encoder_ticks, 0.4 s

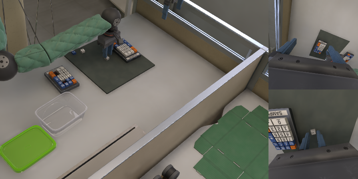R joints 56 23 -74 109 -120 101 80, 638 54 42, 0 0 -100, -4 -100 0, 24. L joints 86 47 -79 98 87 -98 50, 820 258 286, 0 0 -100, 0 -100 0, 110. Torso joints 662. Camera 1389 -927 1088, -35 60 -72, 78 61 13
2682,2315,1208,3291,682,3193,2963,24,3021,2584,1146,3163,3044,938,2622,110,662

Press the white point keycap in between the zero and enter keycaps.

2679,2316,1206,3289,678,3189,2962,24,3020,2584,1146,3162,3044,938,2621,110,662
